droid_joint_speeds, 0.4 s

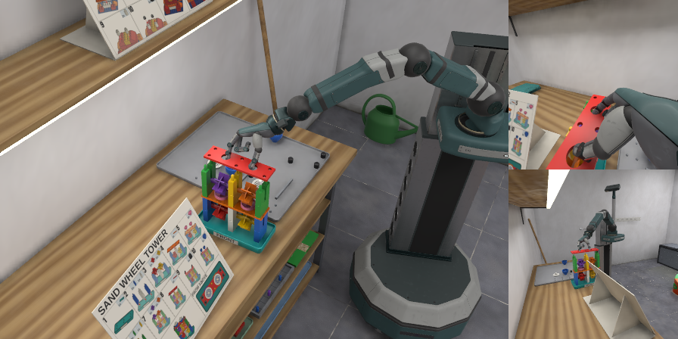R joints 68 54 63 9 55, 398 -742 276, 62 -23 -75, -32 -95 2, 41, tips 16 9 124, 15 85 125, 6 45 63. Torso joints 674. Base. Camera 1624 -542 1332, -75 -9 -66, -15 99 3

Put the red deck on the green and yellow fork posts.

[-0.04, 0.12, -0.21, 0.10, -0.01, 0.73, 0.000, 0.000, 0.000, 0.000, 0.000, 0.000, 0.000, 0.000, 0.000, 0.000, 0.000, 0.000, 0.000]
